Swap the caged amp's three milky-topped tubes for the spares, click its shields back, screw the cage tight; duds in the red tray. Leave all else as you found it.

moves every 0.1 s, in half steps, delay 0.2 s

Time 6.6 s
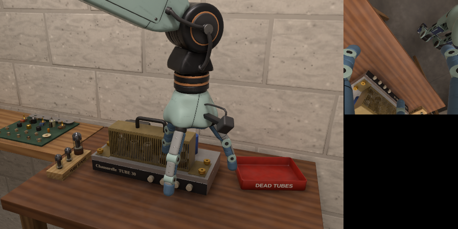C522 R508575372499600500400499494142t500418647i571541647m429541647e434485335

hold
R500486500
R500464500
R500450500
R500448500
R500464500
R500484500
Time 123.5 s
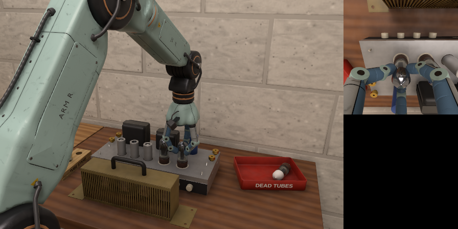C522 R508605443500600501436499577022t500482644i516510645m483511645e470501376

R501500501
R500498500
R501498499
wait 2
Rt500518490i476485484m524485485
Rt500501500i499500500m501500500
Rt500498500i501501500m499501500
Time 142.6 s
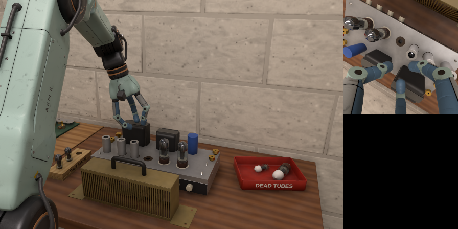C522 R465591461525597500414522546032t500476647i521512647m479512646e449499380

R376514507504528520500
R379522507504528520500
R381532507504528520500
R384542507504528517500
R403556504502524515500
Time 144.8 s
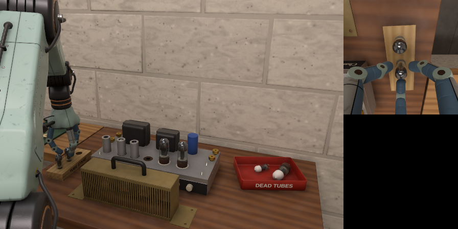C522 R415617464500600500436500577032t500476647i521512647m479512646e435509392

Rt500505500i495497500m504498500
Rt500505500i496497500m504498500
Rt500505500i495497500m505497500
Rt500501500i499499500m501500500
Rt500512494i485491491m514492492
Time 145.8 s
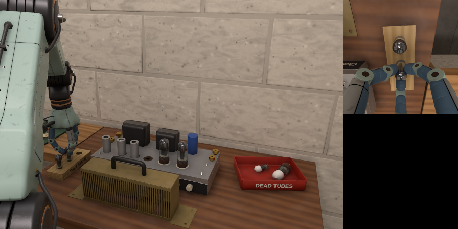C522 R415617464500600500436500577014t500486646i513508646m486508646e435509392

R506468500
R513440498
R541424493
R570420487
R594430485
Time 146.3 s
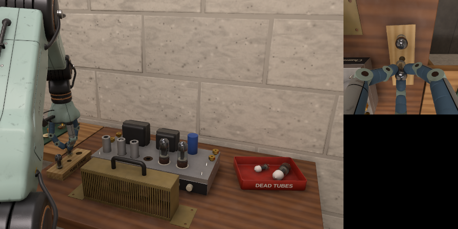C522 R417611464500600500436500577014t500486645i513507646m486508645e436507389

R605444484t500523486i471484477m528483479
R609460482t500526484i468482473m531481475
R614468481t500525485i469482475m530482476
R615472482t500521488i472485480m526484481
R618476482i473485481m525484482
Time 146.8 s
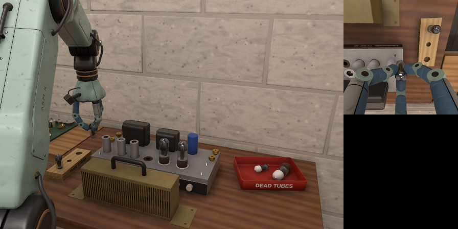C522 R444593459499600500436500577014t500486645i513507646m486508645e448497377

R618486482i472485480m526484481
R614498483t500524485i469483476m529482477
R593518486t500523486i470483477m528483478
R565534491t500521488i472485480m526484481
R532528497i473485481m525484482
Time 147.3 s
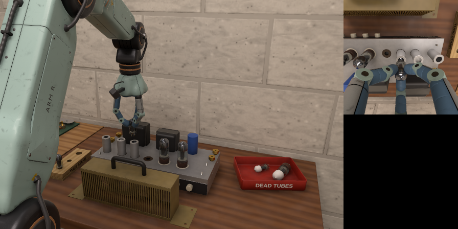C522 R476589454499600500436499577014t500486645i513507646m486508645e458497375

Rt500520488i474486481m525485482
R500500500
hold
hold
R497532500
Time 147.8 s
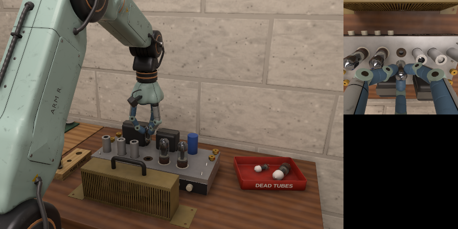C522 R482594454500600500436500577014t500486646i513508646m486508645e459498376

R496562499
R497564497
R499546499t500521488i472485480m526484481
R500532500i473485480
R500522500t500520488i474486481m525485482
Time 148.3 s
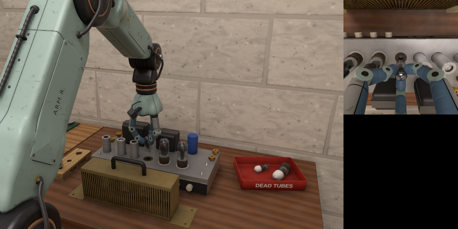C522 R481604453500600500436500577014t500486646i513508646m486508645e460500379

hold
R500502500
hold
hold
R500506500t500524485i469483476m529482477
R500512500t500525485i468483475m530481476
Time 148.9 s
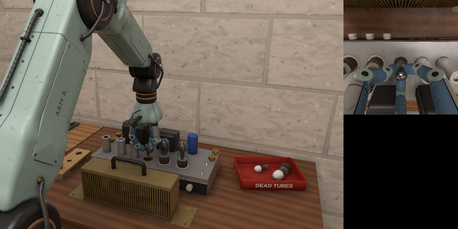C522 R481609453500600500436500577014t500486646i513507646m486508645e461501381

R500514500i468482474
R500518500t500528481i465480469m533479471
R500524503t500531478i462479464m537478466
R500528503t500534474i460477459m540477461
R500526503m539477461
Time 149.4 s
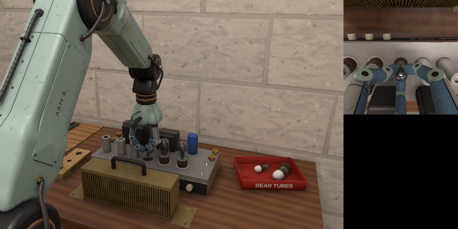C522 R481609453500600500436500577013t500486645i513507645m486508645e461502381

R500524503i460477460
R500510503
R500498503
R500498503
R500498503
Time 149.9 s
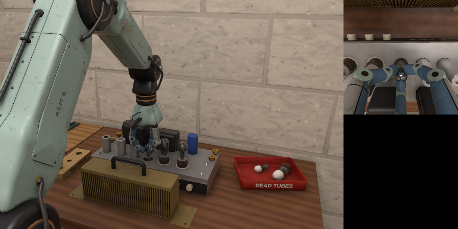C522 R481610453500600500436500577013t500487645i512507645m487508645e461502381

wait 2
Rt500519489i476486483m523486484
Rt500501500i499500500m501500500
Rt500498500i501501500m499501500
Rt500497500i503502500m497502500
Rt500493500i506504500m494504500
Rt500491500i507505500m492504501
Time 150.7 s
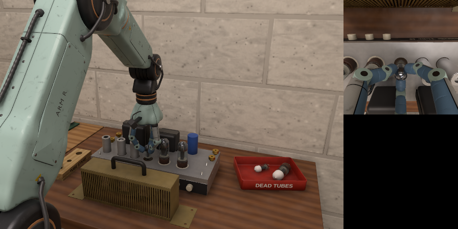C522 R481609453500600500436500577018t500484646i515508646m485509645e461502381

Rm495503501
Rt500497501i503502501m498501501
R500484500
R500454500
R480438504
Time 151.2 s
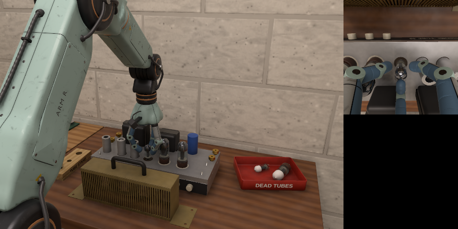C522 R481609453500600500436500577034t500475646i522513646m478513646e461502381

R447442517
R420458530
R407476535
R421506529
R456546517
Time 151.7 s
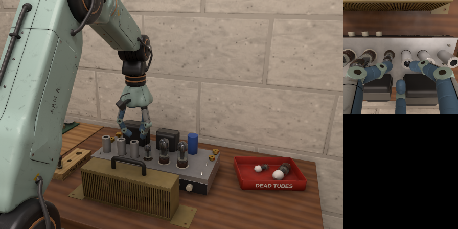C522 R471596457500600500436500577035t500475647i522513647m478513647e456499378

R483564507
R496556502
R499534501
R500516500
hold
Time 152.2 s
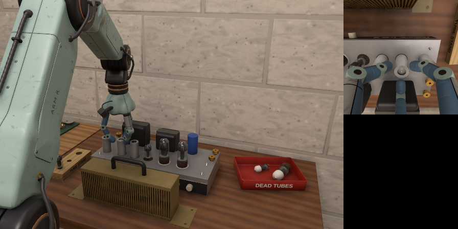C522 R460607461500600500436500577035t500475647i522513647m478513647e453503385

hold
hold
Rt500506500i495497500m504498500
hold
Rt500506500i495497500m504497500
Rt500506500m504497500
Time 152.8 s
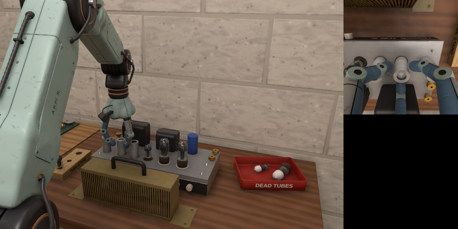C522 R460608461500600500436500577033t500476647i521513647m479512647e453503385

Rt500501499i499499499m504497500
Rt500502499i497498499m502499500
Rt500517491i478487487m520489488
Rt500532480i462478469m535480470
Rt500539470i455474453m543475454
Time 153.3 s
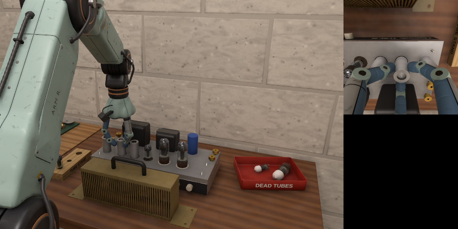C522 R460608461500600500436500577022t500482647i518510647m484509647e453503385

Rm542476456
Rt500537472m542477457
Ri454475454
hold
R499494501
R499486501
R497474500
R499458499
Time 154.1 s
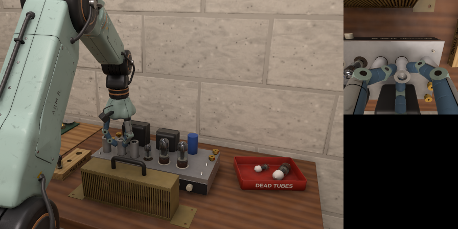C522 R460608461500600500436500577019t500485645i518510646m485508645e453503385

R500450500
R497434497t500535474m543479457
R491412495
R472438483
R443502471
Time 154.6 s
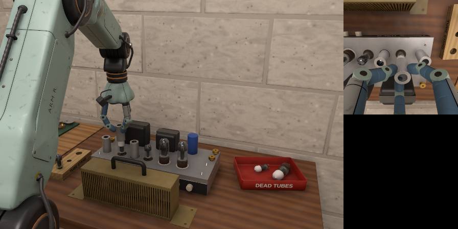C522 R460594461500600500436500577018t500485645i516512646m484506645e452500380

R423558463i457471454m545481457
R420578464
R424582462
R427582462
R436578467
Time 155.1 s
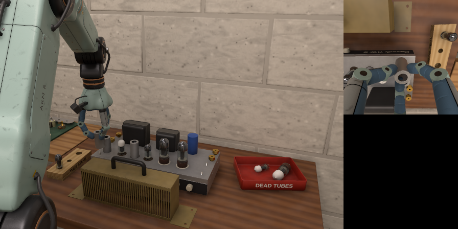C522 R443601453500600500436500577018t500485645i516511646m484507645e447496376

R448572475
R466552484
R485524492i456472453m545481457
hold
hold
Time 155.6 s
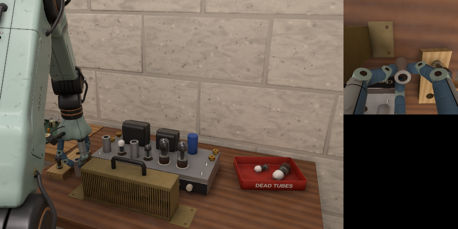C522 R429618446500600500436501577018t500485645i517511646m484507645e442499380

hold
R501508501t500530479i459474461m541484464
R503518500t500525485i464477470m537487473
R503520500t500521489i468481477m531490479
R503518500t500517491i468486479m527489482
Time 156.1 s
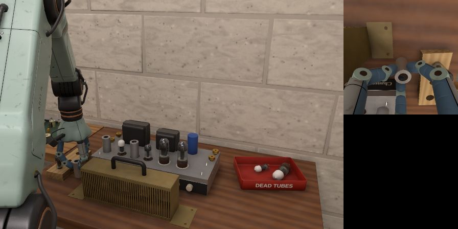C522 R429620445500600500436500577019t500486645i520507647m487511645e442500381

R500510500t500511494i467501484m516479486
Rt501508496i466509486m505472491
Rt501507497i466512487m502470493
Rt501507496i467513487m502470492
Rt501507496i476506491m511481491
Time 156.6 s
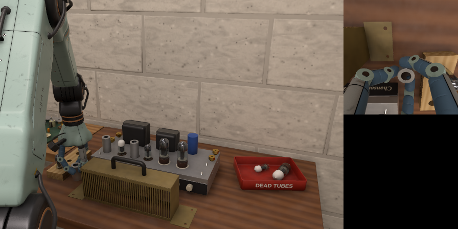C522 R429623445500600500436500577019t500488644i521495644m494519643e442501382

Rt500503498i496495497m515499494
Rt500499500i508489501m517515497
Rt500496500i509492500m514515497
Rt500495500i505499499m507508497
Rt500492501i503505500m498501499
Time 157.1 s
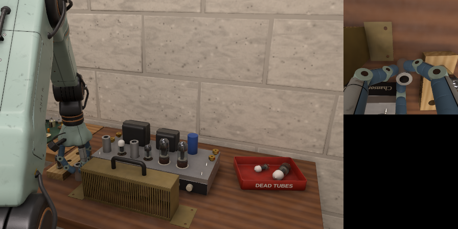C522 R429622445500600500436500577021t500487644i520501646m484515647e442501382

Rt500493502i503506501m495499500
Rt500495502i502507501m494498501
R500494500t500497501i498508501m494494501
R500468500i496505501m497494501
R507438504
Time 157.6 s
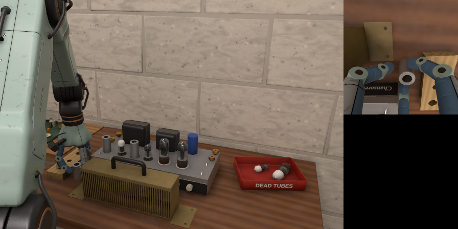C522 R429622445500600500436500577033t500477646i524509646m481517646e442500382

R535426518t500499500i498501500
R566430532
R583436542
R590442546
R590450546
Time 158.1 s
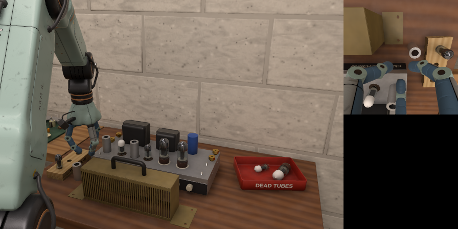C522 R439606450500600500436500577032t500476646i521512647m479512646e445497377

R588462546
R561506533
R531552517
R510564506
R501548501
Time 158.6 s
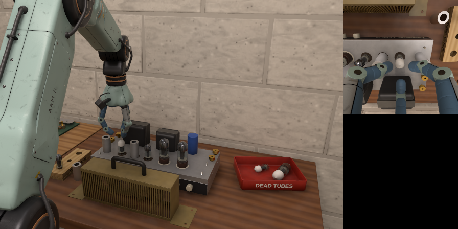C522 R459600461499600500436500577032t500476646i521512646m479512646e452500381

R499528499
hold
hold
hold
Rt500504500i496498500m504497500
hold
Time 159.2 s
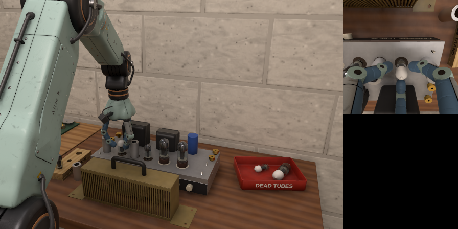C522 R460609461500600500436500577032t500476646i521512646m479512646e453503385

Rt500504500i496498500
Rt500504500i496497500m504498500
Rt500504500i496497500m504498500
Rt500504500i496497500m504498500
Rt500504500i500500499m504497500
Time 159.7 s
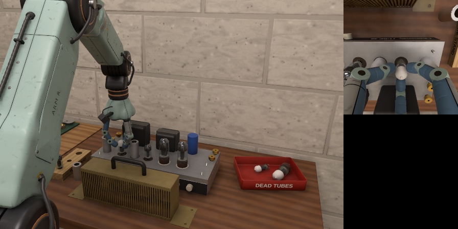C522 R460609461500600500436500577020t500482646i516509647m485509647e453503385

Rt500506497i490495495m509495495
Rt500520488i472484481m526485481
Rt500526483i465480472m533481472
Ri467481473m532482474
Rt500524485m531483475
hold
R500496500
R500488500
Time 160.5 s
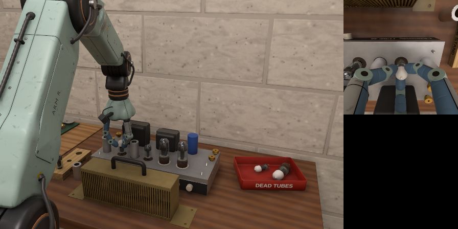C522 R460609461500600500436500577014t500486645i514508646m487507646e453503385

R500474500t500525483i465481471m533483472
R504458498t500528480i462479466m536481467
R507446498t500523485i467481473m532484474
R522430496i467481474m532484475
R546418493
R574428489t500522486
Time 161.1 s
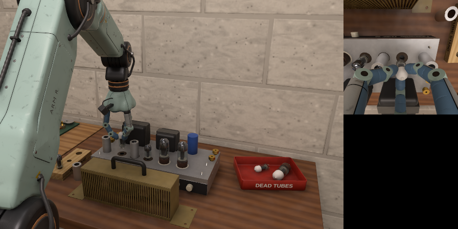C522 R461601461500600500436500577013t500487645i514508646m487507646e453501382

R598452486
R612478485495486490500t500526483i464479468m535483469
R615500485491466474500t500522486i467481473m532485474
R612516485488452462500t500526483i464479468m536483469
R611524486485446460500t500529480i461477463m538481465
